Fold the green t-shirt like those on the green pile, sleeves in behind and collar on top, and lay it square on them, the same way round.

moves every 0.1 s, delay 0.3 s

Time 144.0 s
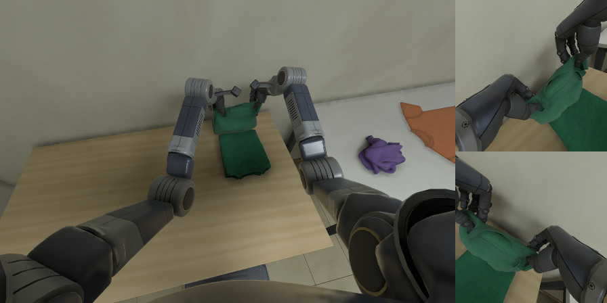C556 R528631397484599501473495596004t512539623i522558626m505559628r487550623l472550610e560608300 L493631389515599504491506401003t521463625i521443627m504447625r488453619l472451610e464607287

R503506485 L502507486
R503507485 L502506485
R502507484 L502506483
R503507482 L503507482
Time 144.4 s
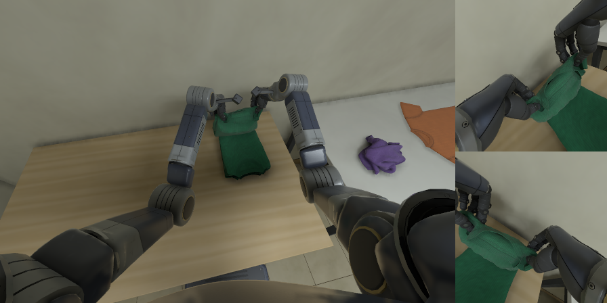C556 R529633393484599501473495596004t512539623i522558626m505559628r487550623l472550610e560611296 L494634384515599505491506401003t521463625i521443627m504447625r488453619l472451610e463610284

R503507481 L503508482
R503507482 L503508482
R503508483 L503508482
R503509484 L502509483
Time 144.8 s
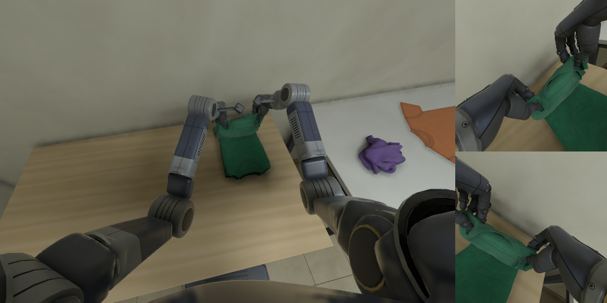C556 R531637386484599501473495596004t512539623i522558626m505559628r487550623l472550610e561616290 L495637377515599505491506401003t521463625i521443627m504447625r488453619l472451610e463615278

R502510484 L502511484
R502511485e502507486 L503511485
R502512486 L502512486
R502513486 L502513486
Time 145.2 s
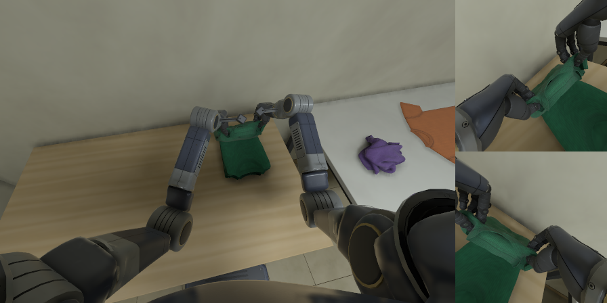C556 R532641378484599501473495596004t512539623i522558626m505559628r487550623l472550610e560621281 L497642369515599505491506401003t521463625i521443627m504447625r488453619l472451610e461620270

R502514486 L502514487
R502514488 L502514488
R502514489 L501514489
R502514490 L501514490
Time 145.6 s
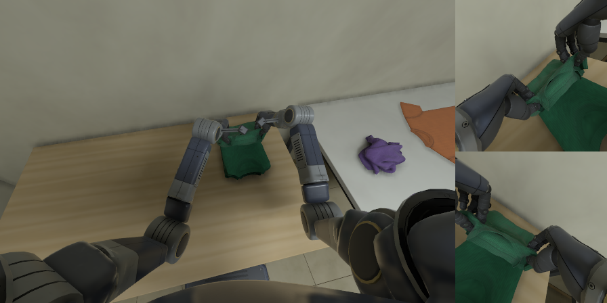C556 R533646373484599501473495596004t512539623i522558626m505559628r487550623l472550610e560623276 L498647364515599505491506401003t521463625i521443627m504447625r488453619l472451610e459622266

R501514492 L501514492
R500514493 L501515492
R501515493 L501515493
R501516493 L500516493
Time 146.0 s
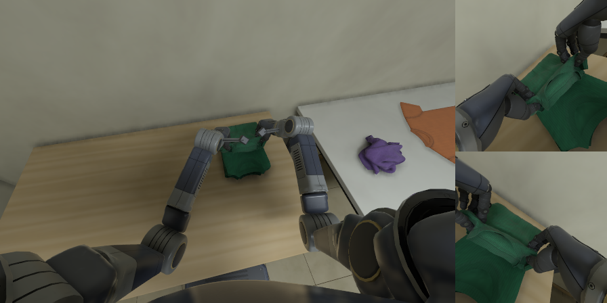C556 R534654368484599501473495596004t512539623i522558626m505559628r487550623l472550610e558626268 L499654359515599505491506401003t521463625i521443627m504447625r488453619l472451610e457625261

R501514494 L500515494
R500512494 L500513495
R500510496 L500509496
R500507497 L500506497
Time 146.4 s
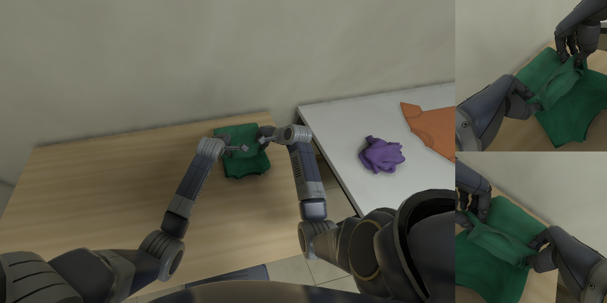C556 R535660366484599501473495596004t512539623i522558626m505559628r487550623l472550610e557627265 L499660357515599505491506401003t521463625i521443627m504447625r488453619l472451610e456626258

hold
hold
hold
hold
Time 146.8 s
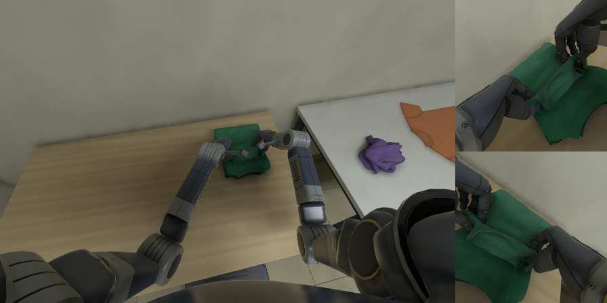C556 R535664365484599501473495596004t512539623i522558626m505559628r487551623l472550610e556628263 L500665356515599505491506401003t521463625i521443627m504447625r488453619l472451610e455626257

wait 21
R500500497t507531484i498480491m500487493r500501499l499503501 L500500497t499465482i497526489m500506497r500497501l499497501
R501501496501500500500t504508496i499499498m499503497r500511501l497514503 L500501496t496488495i500502499m500490501r499485503l497484503
R501501495t503479502i499519500m499522499r500529500l498526502 L500501495501500500500t494518500i500478500m500476501r499467503l499472502
R501500495t503468502i499524500m500526499r500529500l500530500 L500500495t494531500i499473499m500473500r499465501l501466499
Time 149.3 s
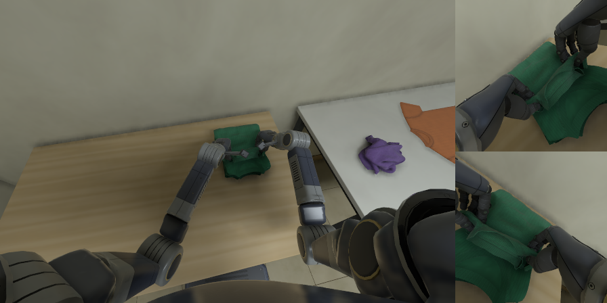C556 R535664364484599501473495596005t512539623i522558626m505559628r487551623l472551610e556628263 L500665355515599505491506401004t521463625i522443627m504446625r488452619l472451610e455626257

R501500496t503464501i499527499m500525499r501521498l503523498 L500500495t496535500i498475497m500478500r501475500
R501501496t501479499i499522497m500512498r501510498l502513498 L500500496t498521499i499484497m500486500r501488499l502486497
R501500496501500500500t500494499i500516497m500503499r501507499l502507498 L500500496t500506499i499494498m500494500l501494498
R501499496t499501500 L500500496501500500500t500499500i500499500
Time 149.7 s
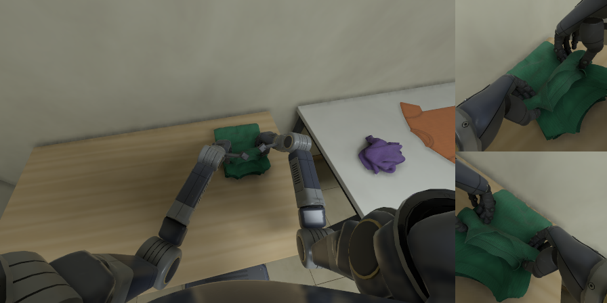C556 R536665363484599501473494596046t515518625i521577626m504580626r486578623l470579612e555628261 L500666354515599505491507401045t516482625i522422627m504422626r487420622l471420612e454627255

R501500495 L500500495
R501501495i500498501 L500500495
R501500495501500500500t500501500i500493502 L500500496501500499500
R501500496i500491502 L500500496
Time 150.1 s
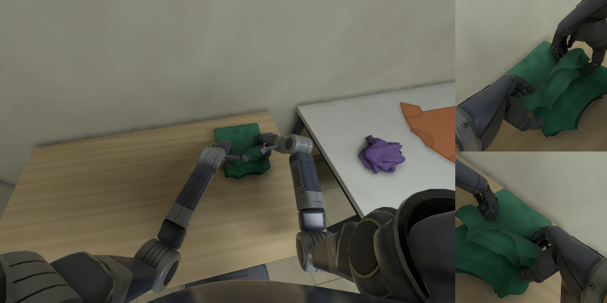C556 R536665361484599502473493596070t515506624i521595623m504587625r488587622l472588609e555628259 L500666352515599506491508401066t515494624i521413625m504414625r488413622l472411609e454627254

R501500496 L500500495
R501500495 L500501495
R501500495500500501500i500497500 L499501495
R501501495 L499500495501500500500
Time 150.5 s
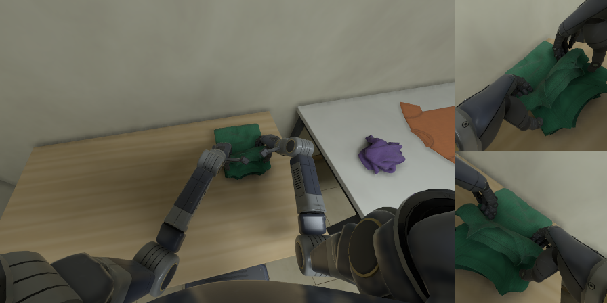C556 R537665360484599503473492596066t515507624i521588625m504587625r488587622l472589609e554629257 L500666351516598507491509401065t515493624i521413626m504414625r488413622l472411609e453628252

R501501495501500500500 L500500495
R501500496i501499500 L500500495
R501500496 L500500495
R501500495 L500500496501500500500
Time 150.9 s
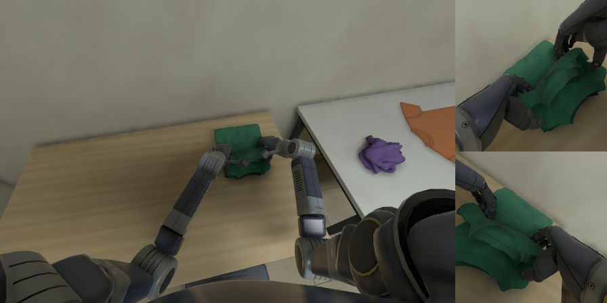C556 R537666358483599503473492596064t515507624i521586625m504587625r488587622l472589609e553629256 L500666349516598508491509401065t515493624i521413626m504413625r488413622l472411609e452628250

L500500497
hold
Rm500499500
hold
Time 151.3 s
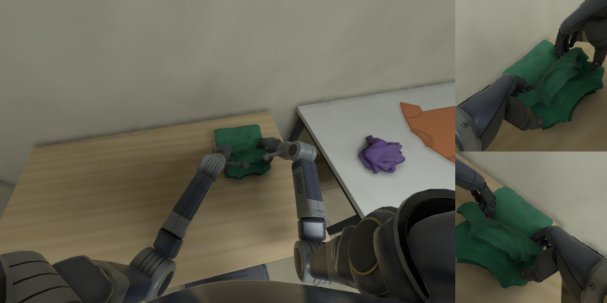C556 R538666357483599504473491596064t515507624i522586625m504587625r488587622l472589609e552629254 L500667348516598509491510401065t515493624i521413626m504413625r488413622l472411609e451628249

hold
Ri499499500
hold
hold
Ri500500501
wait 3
R500498499 L500498499
R500496499 L499496499
R499492500 L499492500
R499489500i500499499 L499489500
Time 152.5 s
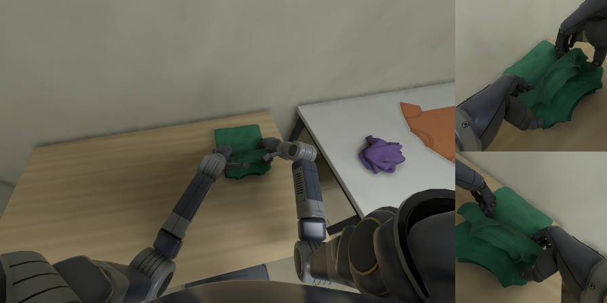C556 R538666357483599504473491596065t515507624i521587626m504587625r488587622l472589609e552629254 L500667348516598509491510401065t515493624i521413626m504413625r488413622l472411609e451628249

R499486501 L500486501
R500484501 L500484501
R500484501i500501500 L499484500
R499484501 L499485500
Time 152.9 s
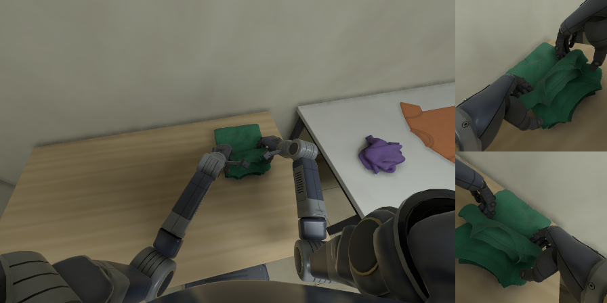C556 R538663357483599504473491596064t515507624i521586626m504586625r488587622l472589609e553629254 L500664348516598509491510401065t515493624i521413626m504413625r488413622l472411609e451628249

R499485500 L499486501
R499488500 L499487501
R499491500 L499491500
R499494500 L499495499
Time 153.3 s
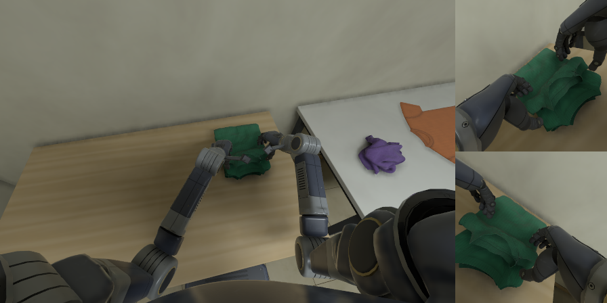C556 R538656358483599504473491596064t515507624i521587625m504586625r488587622l472589609e554629257 L500657349516598509491510401065t515493624i521413626m504413625r488413622l472411609e452628251

hold
L500499499
L500499499
hold
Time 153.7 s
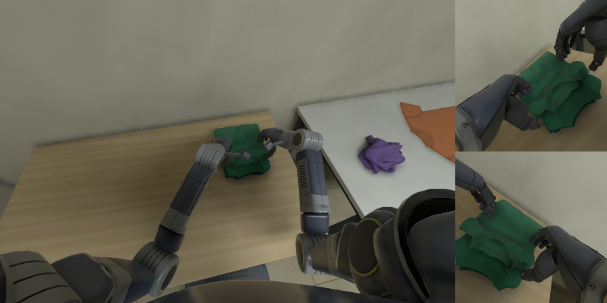C556 R538652358483599504473492596064t515507624i521587625m504586625r488587622l472589609e554629258 L500653349516598509491510401065t515493624i521413626m504413625r488413622l472411609e453628252

R500499498501500500500
R500499498502500500500 L499500498501500500500
R500499497503499501500 L499500497503500500500
R500500495505499502500 L499500495506500500500
R501501493508499502500 L500500494508500500500
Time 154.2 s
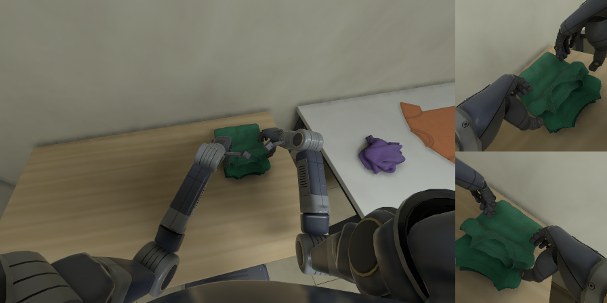C556 R538652358483598505473491596064t515507624i521587625m504586625r488587622l472589609e554629258 L500653349516598509491510401065t515493624i521413626m504413625r488413622l472411609e453628252

R501501492510498502500 L500501493510499500500
R502502492511498503500 L499501493512499500500
R502502492513498503500 L499502492512500500500
R501502491513498503500 L499502491513500500500
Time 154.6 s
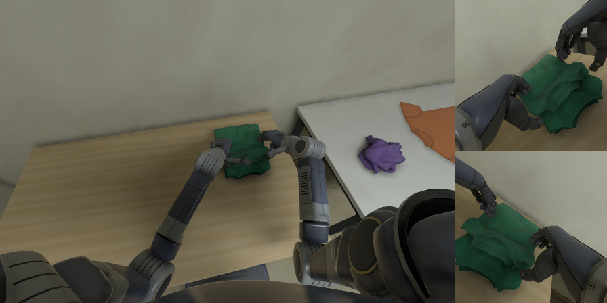C556 R538653356481597514471481594064t515507624i521587625m504586625r488587622l472589609e552629253 L500653348516597518491520402065t515493624i521413626m504413625r488413622l472411609e450628248

R502503491513498504500 L499502491514499500500
R502503491513498504500 L500502491514499500500
R502503491513498504500 L500503492513500500500
R501504492512498504500 L500503493512500500500
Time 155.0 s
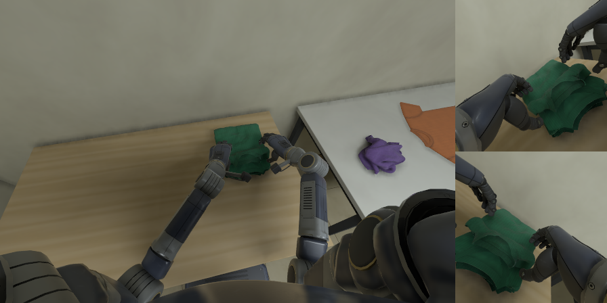C556 R539654353475591534470460586064t515507624i521587625m504586625r488587622l472589609e544629241 L499654345516591539492541409065t515493624i521413626m504413625r488413622l472411609e443629238

R502504494510499503500 L500503494511499499500
R501503495509500503500 L500503495509499499500
R500503496508500503500 L500503496508500500500
R500504496507500502500 L500504497507500500500
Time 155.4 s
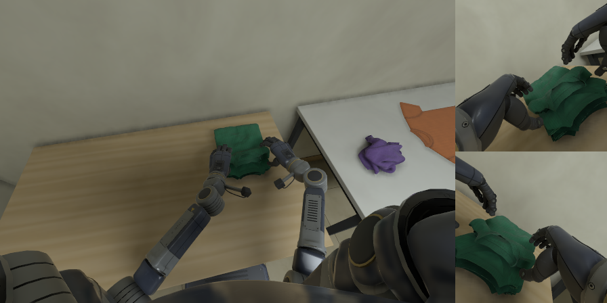C556 R539655351470583547470445578064t515507624i521587625m504586625r488587622l472589609e541628236 L499655343516583554493555417065t515493624i521413626m504413625r488413622l472411609e439629234

R501505497506500502500 L500505497507499500500
R501505497506500502500 L500505497506499500500
R500505497505500502500 L500505497505500500500
R500505498504500501500 L500504498505500499500
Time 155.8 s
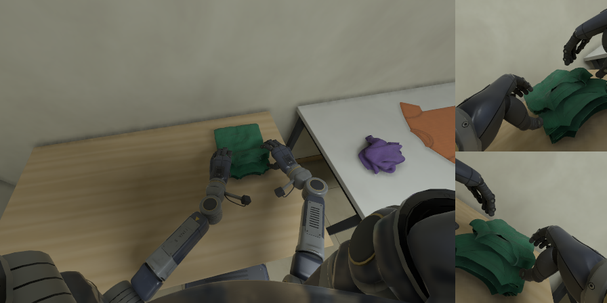C556 R540656350467576557473435571064t515507624i521587625m504586625r488587622l472589609e538627234 L500657342516576563494565424065t515493624i521413626m504413625r488413622l472411609e437629231

R500503498503500501500 L500503498504500499500
R499502498503500501500 L500502499503500500500
hold
R500500499
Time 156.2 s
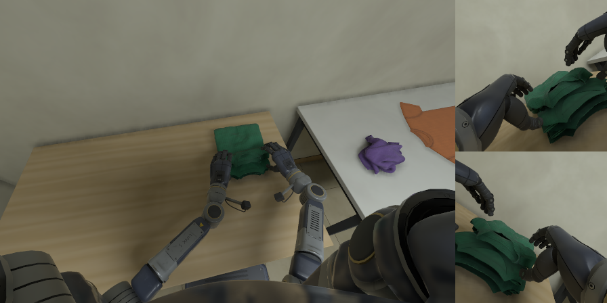C556 R540659350465571562474430566064t515507624i521587625m504586625r488587622l472589609e537627233 L500659341516570569494571429065t515493624i521413626m504413625r488413622l472411609e437629231

hold
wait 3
R499499500499500499500 L500499499499500500500
R499499501498500499500 L500500500498500500500
R498500502497500499500 L499500502496500500500
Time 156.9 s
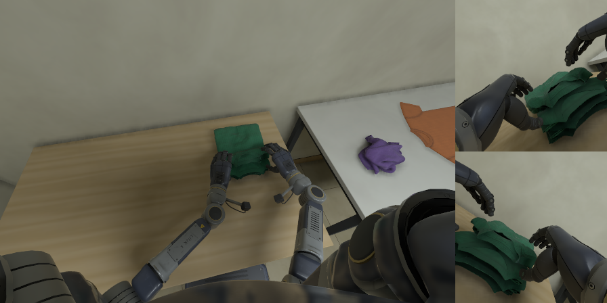C556 R540659350465569563475428565064t515507624i521587625m504586625r488587622l472589609e537627233 L500659342516569570494572431065t515493624i521413626m504413625r488413622l472411609e437629231

R498500502495500498500 L499500503495500500500
R498500504493501498500 L499501504493500500500
R497500505492501497500 L499501505491501500500
R497501506491501497500 L500501506490501500500
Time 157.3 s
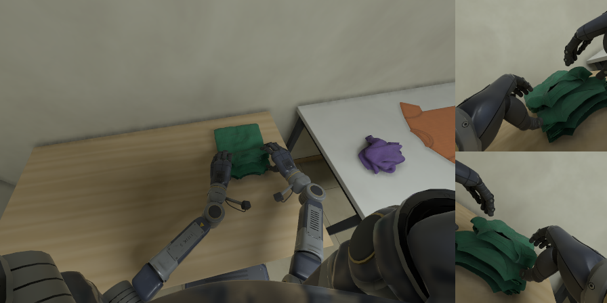C556 R540659350466571561474430567064t515507624i521587625m504586625r488587622l472589609e538627234 L500659342516572568494569428065t515493624i521413626m504413625r488413622l472411609e437629232

R496501507489501497500 L500501508490500500500
R496501507488501496500 L499502508488500501500
R497501508488501496500 L499502508487501501500
R496502508487501496500 L500502508487501500500
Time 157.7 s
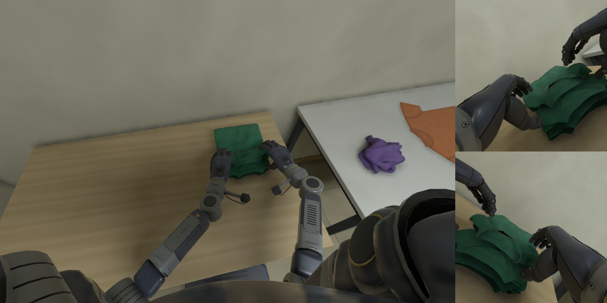C556 R539660352469580552473440575064t515507624i521587625m504586625r488587622l472589609e540628235 L500660344516580558493560420065t515493624i521413626m504413625r488413622l472411609e439629233

R496502508487502496500 L500503508487501500500
R496502507487502496500 L500503506486501500500
R498503506487502497500 L499503505486501500500
R499503504488501497500 L500503504488501500500
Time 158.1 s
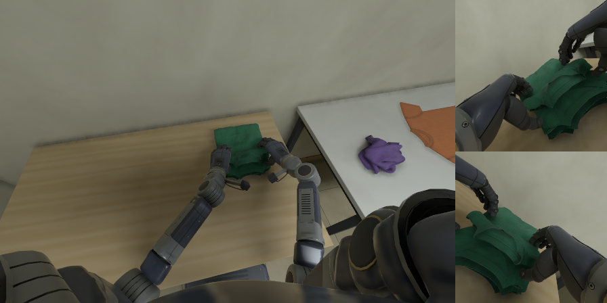C556 R537662356475590536471457586064t515507624i521587625m504586625r488587622l472589609e545629241 L499662348516589542493544410065t515493624i521413626m504413625r488413622l472411609e443629238

R500502502489501497500 L500503503489500500500
R499502501490502497500 L500502501489500500500
R499502501491502497500 L499501501491500500500
R500501501493501498500 L499502500493500500500e510497509
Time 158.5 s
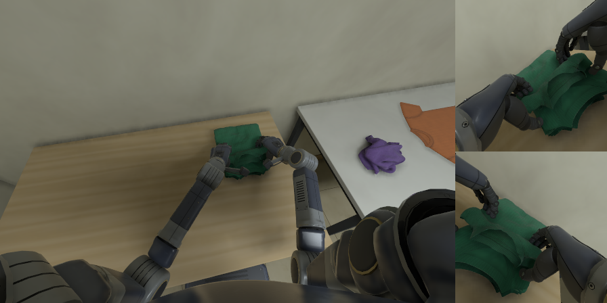C556 R537663358480596518471476593064t515507624i521587625m504586625r488587622l472589609e550629249 L499664350516596523491525403065t515493624i521413626m504413625r488413622l472411609e448629245

R500501500494500499500 L500501500494500500500
R500501500496500499500 L501501499496500500500
R499500500498500499500 L499500500498500500500
R499500499499500500500
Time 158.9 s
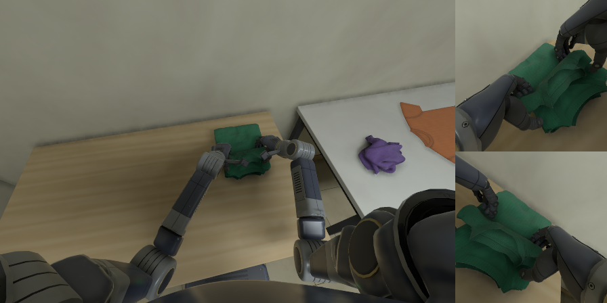C556 R537664358484599505473490596064t515507624i521587625m504586625r488587622l472589609e553629255 L499665350516598509491511401065t515493624i521413626m504413625r488413622l472411609e452628250

Rm500501500
hold
hold
hold
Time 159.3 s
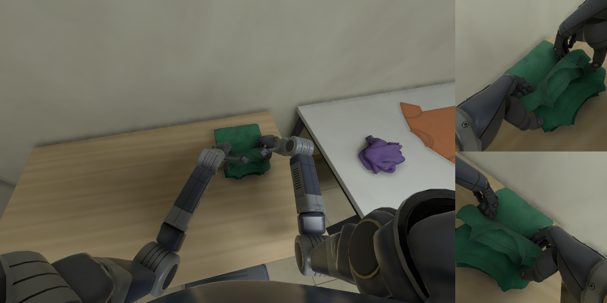C556 R536665359484599501473495596064t515507624i521587625m504586625r488587622l472589609e554629257 L500665350516599505491506401065t515493624i521413626m504413625r488413622l472411609e453627252

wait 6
Rm500500501
hold
hold
R499499500t500506500i500495500m500495500r500496500l500497500 L500500500t500495500i500504500m500505500r500505500l500506500
R499499501l500497500 L500500501
R499499501i500495500m500495499r500496500l500498500 L500499502t500495500i500504500m500505500r500505500l500506500
R499499502t500505500i500495500m500494499r500495500l500501499 L500499502t500495500i500504500m500505500r500505500l500506500
R498499502i500495500r500495500l499503498 L500499502t500496500i500505500m500505500r500505500l500506500
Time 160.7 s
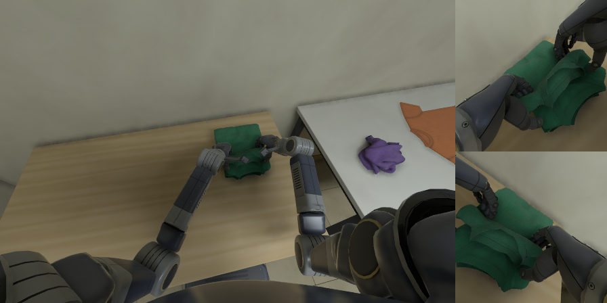C556 R536665359484599501473495596060t515510624i521585625m504585626r488585622l473586610e554629257 L500666351516599505491506401061t515491624i521415626m504416625r488415622l472414609e453627252

R498499501t500504500i500495500m500495500r500495500l499504498 Lt500496500i500505500m500505500r500505500l500506500
R499499501t500504500i500495500m500495500r500495500l499508498 L499499501t500496500i500505500m500505500r500505500l500506500
R499499501t500504500i500495500r500494500 L499500502t500496500i500506500m500505500r500505500l500506500
R499500501i500495500m500495500r500494499 L500500502t500496500i500506500m500505500r500505500l500506500
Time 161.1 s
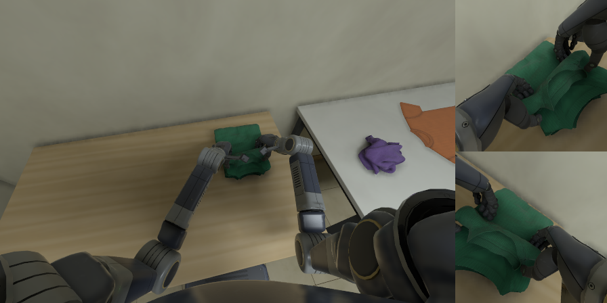C556 R536665360484599501473495596047t515516624i521578625m504578625r488579622l473582611e554629259 L500665352516599505491506401049t515485624i521421626m504422626r488422622l472423609e454627253

R499500502t500504500i500495500m500495500r500494499 L500499501t500496500i500506500m500506500r500505500l500506500
R499499502i500495500r500494500 L500499501t500496500i500506500m500506500r500505500l500505500
R499499501t500503500i500495500m500495500 L500499502t500496500i500506500m500506500r500505500l501505500
R499499501t500503500i500495500m500495500r500496500 L499499502t500495500i500506500m500506500r500505500l501505500
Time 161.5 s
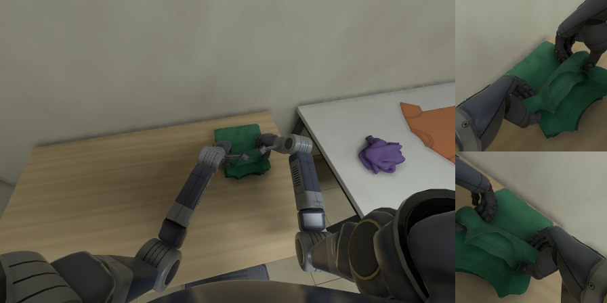C556 R536665361484599501473495596039t515519624i521573625m504573625r488573622l472590609e554628259 L500665353516599505491506401039t515482624i521427626m504427626r488427622l472429609e454627254

R499499502t500503500i500495500r500495500 L499500502t500495500i500506500m500506500r500505500l500505500
R499499502t500504500i500494500m500495500r500495500 L500500501t500495500i500506500m500506500r500505500l500505500
R499499501i500494500m500495500r500495500 L500499501t500495500i500506500m500506500r500505500l500505500
R499500501t500504500i500494500m500495500r500495500 L500499502t500495500i500507500m500506500r500505500l500505500
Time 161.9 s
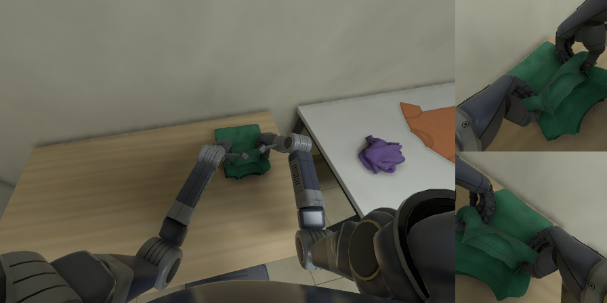C556 R536665362484599501473495596030t515523624i521568626m504568625r488567622l472590609e555628260 L500665354516599505491506401027t515477624i521435626m504435626r488433622l473435609e455627255

R499500501t500504500i500494500m500495500r500495500e505499503 Lt500494500i500507500m500506500r500505500l500505500
Rt500504500i500493500m500495500r500495500 L499499500t500494500i500507500m500506500r500505500l500505500
Rt500504500i500493499m500495500r500495500 Lt500494500i500508499m500506499r500505500l500505500
R499499499t500505500i500492499m500495500r500494500 Lt500493499i500508498m500507499r500505500l500505500
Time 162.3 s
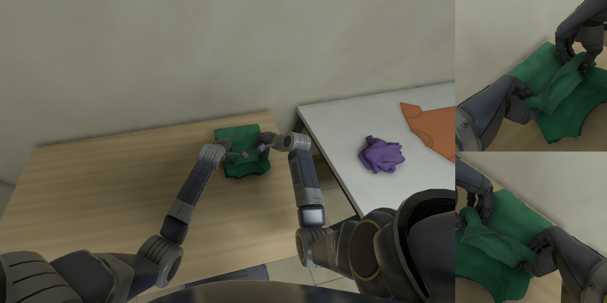C556 R535665363484599501473495596021t515526624i521561626m504562625r488561622l472590609e555628262 L500665355516599505491506401015t515472625i521442626m504442626r488439622l472442609e455626256

Rt500505500i500492499m500494500r500494500 Lt500492499i500508498m500507499r500505500l500505500
Rt500506499m500494499r500494500 Lt500496499m500507499r500506500l500504500
Rt500507499i500492498m500494499r500494500 Lt500488497i500507498m500504498r500507500
Rt500504499m500493499r500495499 L500500499t502471490i498516494m501509495
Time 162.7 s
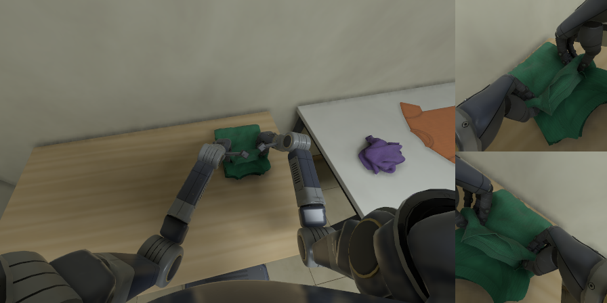C556 R535665363484599501473495596013t515528625i521556626m504557626r488555622l472590609e556628262 L500665355516599505491506401008t515470625i521447626m504447626r488445622l472448609e455626256

Ri499496499 Lt504457480i497522489m501512492
Rt500504499m500493499 Lt505455477i498525488m501513493
Rt500514497i499493498m500497498r500499500 Lt506456477m502513493
Rt502529490i498485494m501493495l500499500 Li497526487m504513493
